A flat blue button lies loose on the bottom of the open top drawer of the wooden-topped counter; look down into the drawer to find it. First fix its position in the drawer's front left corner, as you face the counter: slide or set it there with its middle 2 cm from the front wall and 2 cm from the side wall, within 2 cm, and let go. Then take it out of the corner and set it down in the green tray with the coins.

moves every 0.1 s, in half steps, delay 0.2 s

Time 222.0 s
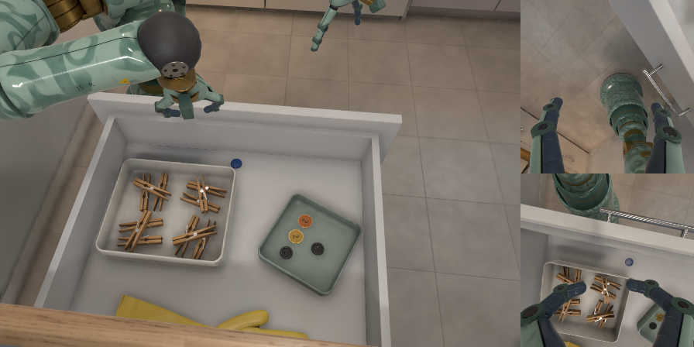C560 R476614340498596529600500505031t500478584i500520585e414580324 L531604377500600500422500437083t500550596i500451597e541588433

R532572496520546497500
R525566502515538495500
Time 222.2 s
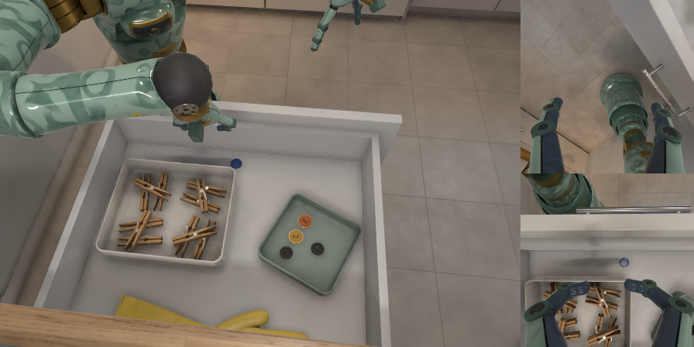C560 R480622339505593538599500486029t500480584i500520585e415585323 L531604377500600500422500437083t500550596i500451597e541588433

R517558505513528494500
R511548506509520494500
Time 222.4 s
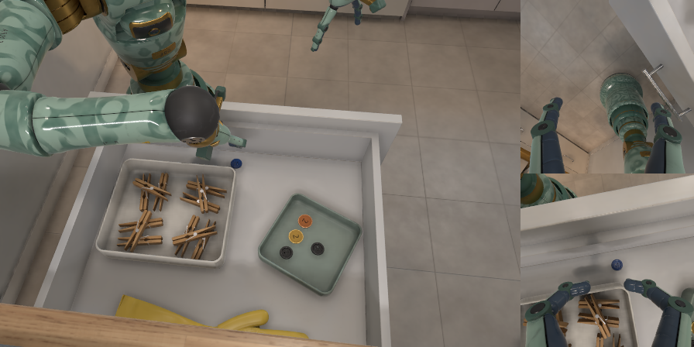C560 R484630338513590542595501470029t500480585i500520585e415590322 L531604377500600500422500437083t500550596i500451597e541588433

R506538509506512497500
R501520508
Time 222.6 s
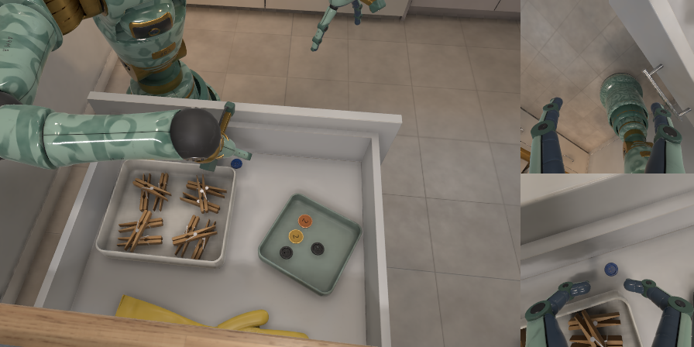C560 R486637339520587545591500460028t500480585i500520585e414593322 L530604377500600500422500437083t500550596i500451597e541588433

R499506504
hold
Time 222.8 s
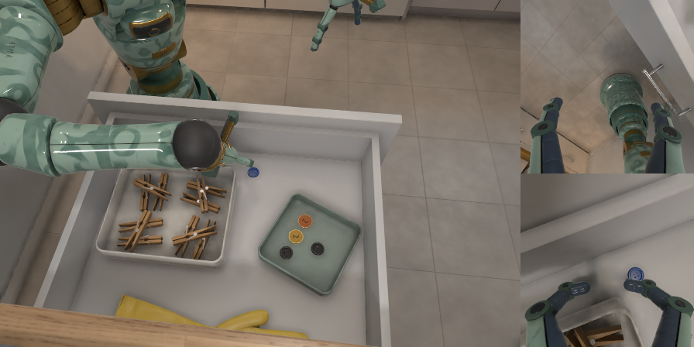C560 R486639340521586546591500458028t500480585i500520585e414595322 L531604377500600500422500437083t500550596i500451597e541588433

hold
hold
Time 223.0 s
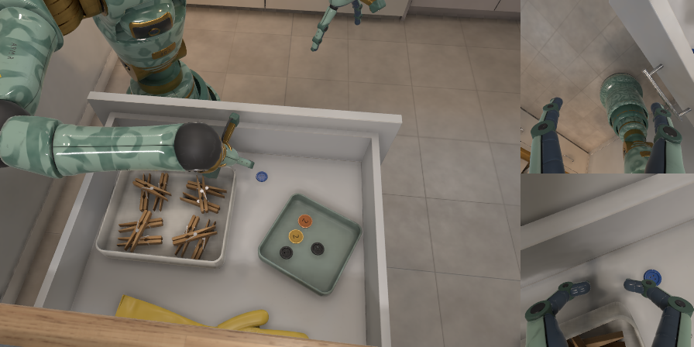C560 R487640340521587546591500458028t500480585i500520585e414595322 L531604377500600500422500437083t500550596i500451597e541588433

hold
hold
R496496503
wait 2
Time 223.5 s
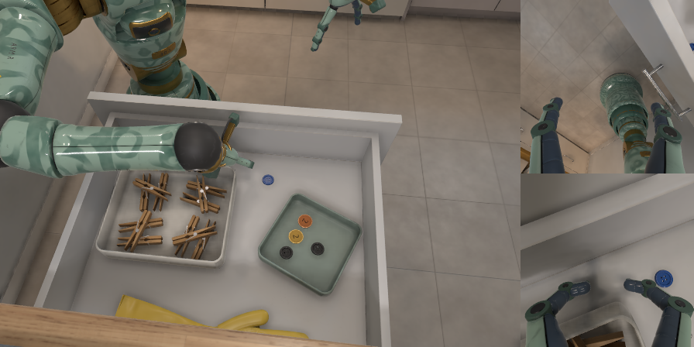C560 R486640340521587546591500458028t500480585i500520585e414595322 L531604377500600500422500437083t500550596i500451597e541588433

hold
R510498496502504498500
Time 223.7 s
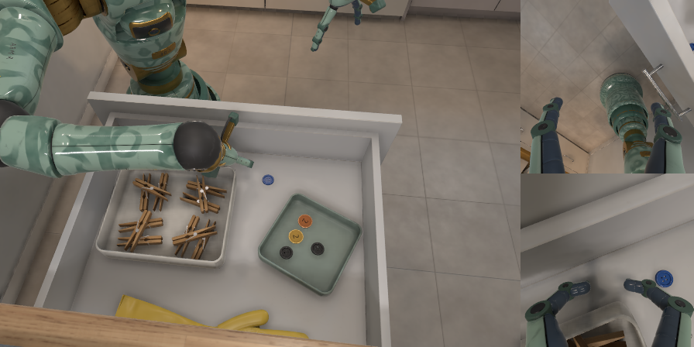C560 R486639340521587545591500458028t500480585i500520585e414595322 L531604377500600500422500437083t500550596i500451597e541588433

R521498490506508497500e521502502
R536498484511510494500e527506503
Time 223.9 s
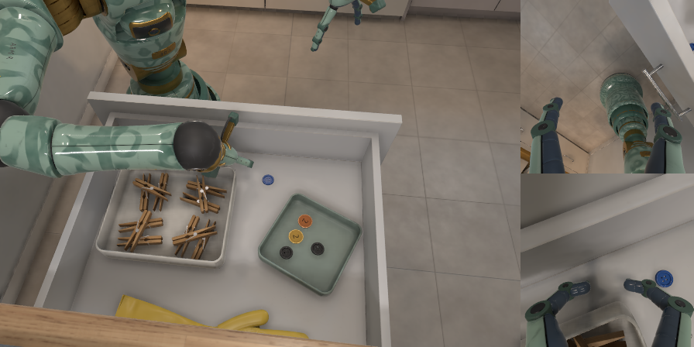C560 R487639340522586546590500457028t500480585i500520585e415595322 L530604377500600500422500437083t500550596i500451597e541588433

R545498480513512492500
R547498480513512494500
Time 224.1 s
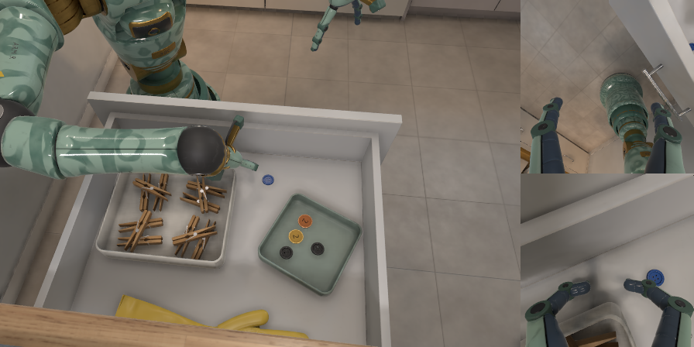C560 R491639338525584548589500453028t500480585i500520585e417595322 L530604378500600500422500438083t500550596i500451597e541588434

R543498480513512494500 L498498502
R534498484509510494500
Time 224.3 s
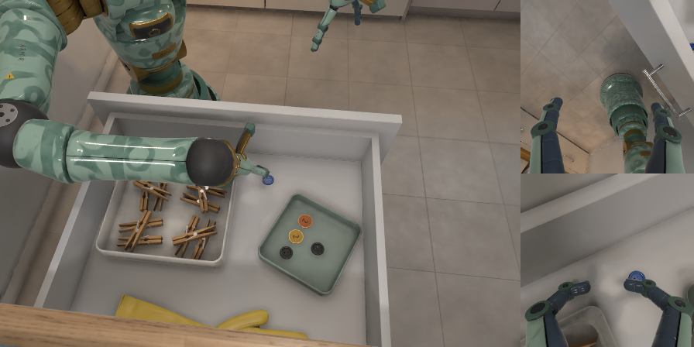C560 R496639335530581551586500449028t500480585i500520585e421597323 L531604377500600500422500437083t500550596i500451597e542588433

R523498490507506495500
R511498496
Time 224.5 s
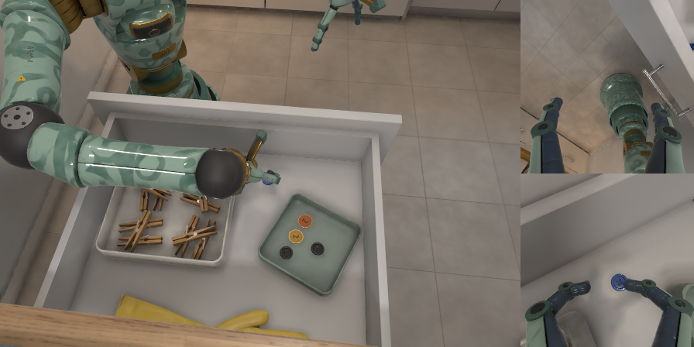C560 R500639333533578553584500446028t500480585i500520585e424598323 L531604378500600500422500438083t500550596i500451597e542588434

hold
R498498502500502500500
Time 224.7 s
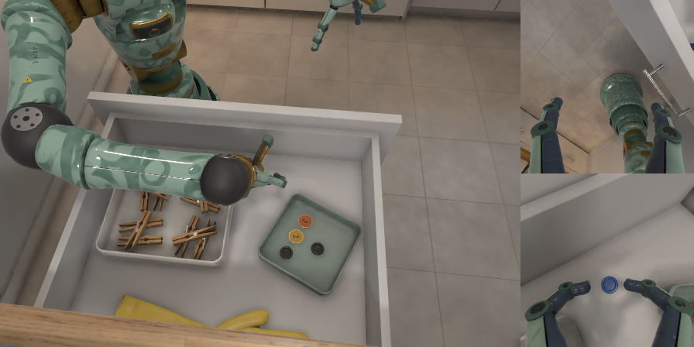C560 R502639332535577554584500445028t500480585i500520585e425599324 L531604378500600500422500438083t500550596i500451597e542588434

hold
hold
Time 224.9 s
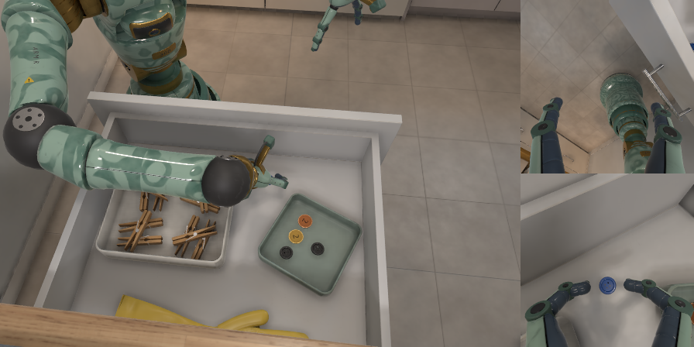C560 R502639332535577554584500445028t500480585i500520585e425599324 L531604378500600500422500437083t500550596i500451597e542588434

R498508502
R498520502
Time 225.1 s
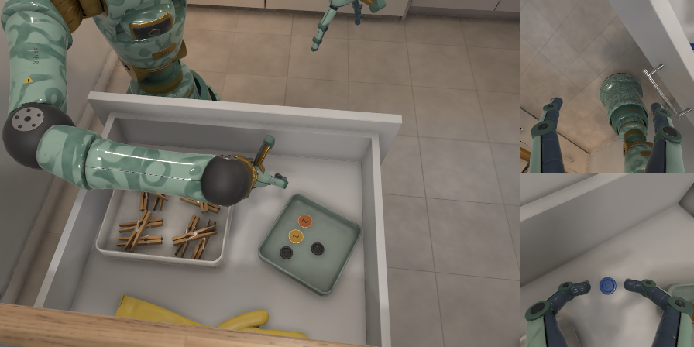C560 R502639332535577554583500445028t500480585i500520585e425599324 L531604378500600500422500437083t500550596i500451597e542588434

R500526502498498498500
R501526504
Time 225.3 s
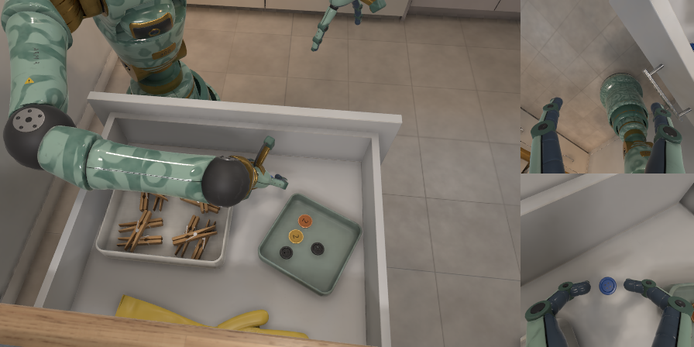C560 R502641333535577554583500445028t500480585i500520585e426600324 L531604378500600500422500437083t500550596i500451597e542588434

R499522504
R498516502
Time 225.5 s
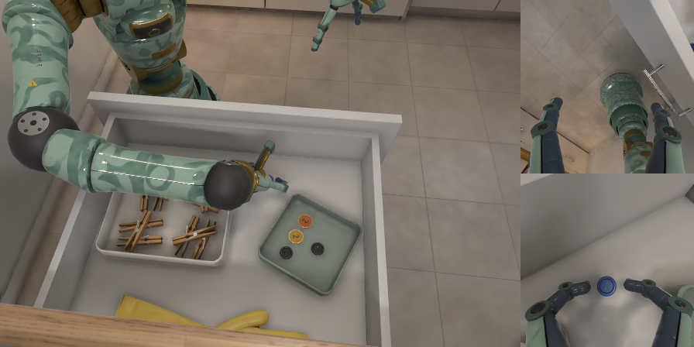C560 R503645333535577553584499446028t500480585i500520585e426602324 L531604378500600500422500437083t500550596i500451597e542588434

hold
hold
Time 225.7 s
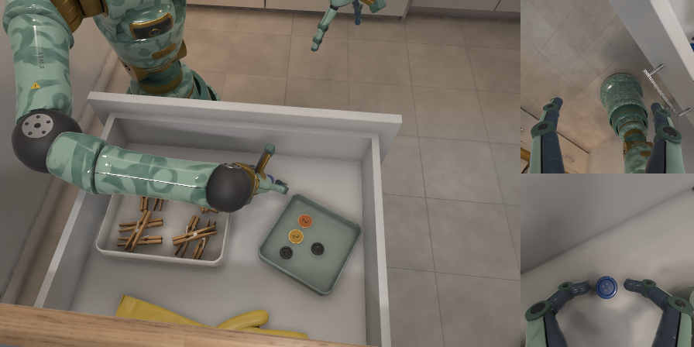C560 R503646333535577553584499445028t500480585i500520585e426603324 L531604378500600500422500437083t500550596i500451597e542588434

hold
R498500502
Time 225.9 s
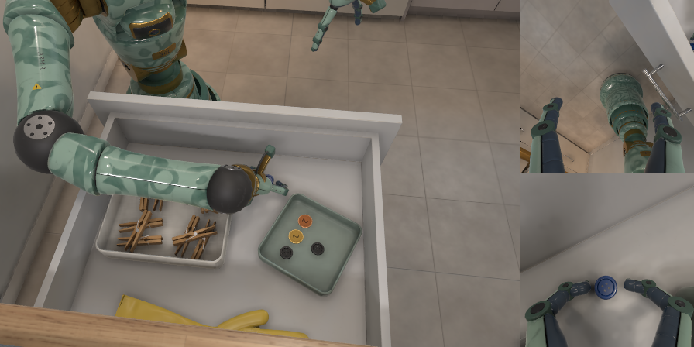C560 R503647333535577553584499445028t500480585i500520585e426603324 L531604378500600500422500437083t500550596i500451597e542588434

hold
R498500500
R498500500
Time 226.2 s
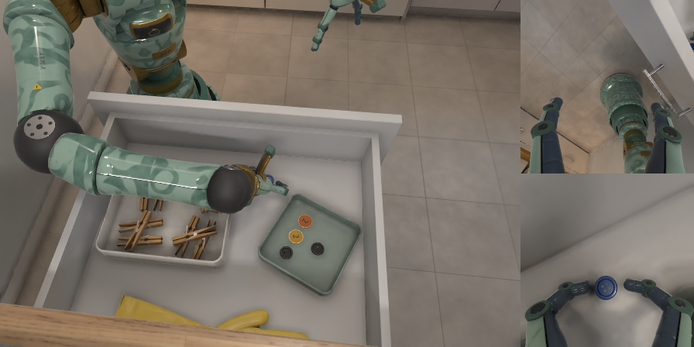C560 R503647333535577553584499445028t500480585i500520585e426603324 L531604378500600500422500437083t500550596i500451597e542588434

hold
R496500503t500499499i500498499
Rt500502499i500494498
hold
Ri500497499
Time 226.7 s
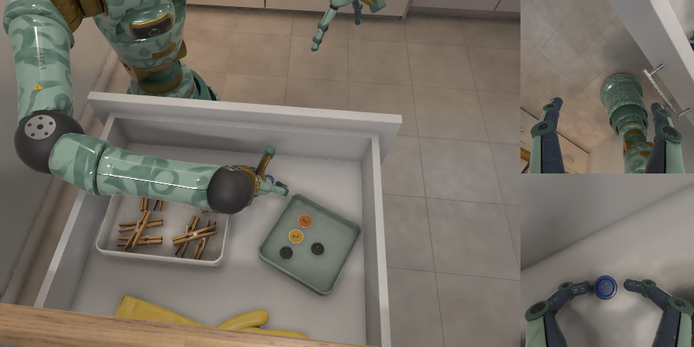C560 R503647333535577553584499445026t500480584i500518584e426603324 L531604378500600500422500437083t500550596i500451597e542588434

Rt500504501i500496501
hold
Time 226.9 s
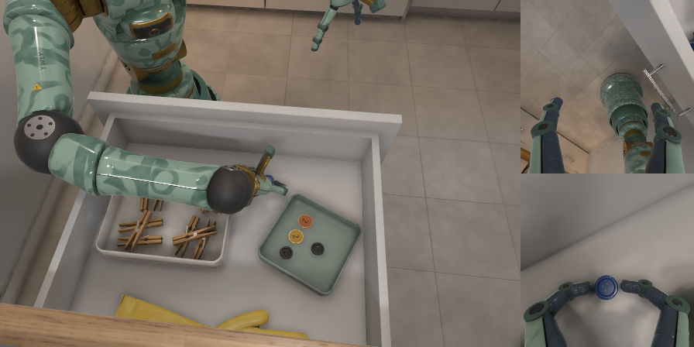C560 R503647333535577553584499445022t500481584i500515583e426604324 L531604378500600500422500437083t500550596i500451597e542588434

Rt500504501i500496501
Rt500499500i500499500
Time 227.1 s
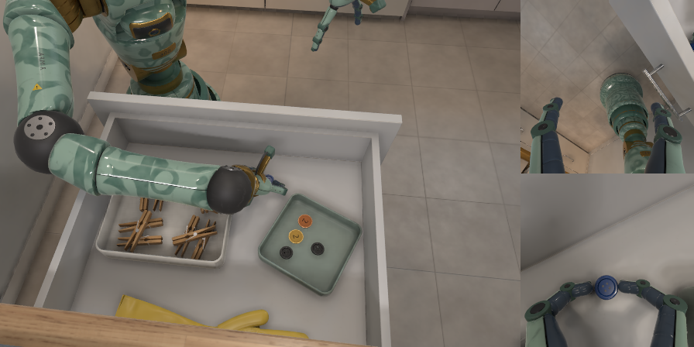C560 R503647333535577553584499445019t500483584i500514584e426603324 L531604378500600500422500437083t500550596i500451597e542588434

Rt500502498i500495497
hold
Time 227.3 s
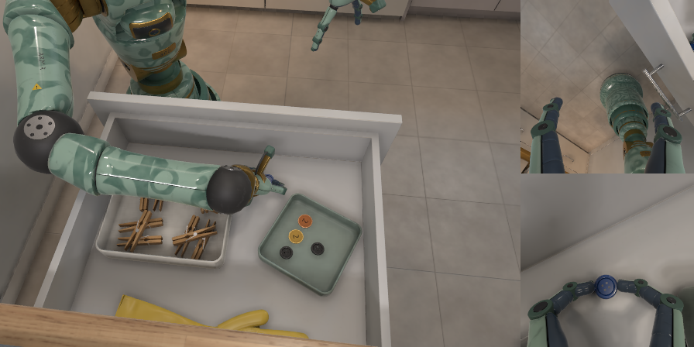C560 R503647333535577553584499445018t500484585i500513585e426603324 L531604378500600500422500437083t500550596i500451597e542588434

R498500502t500503499i500495498
Ri500496499
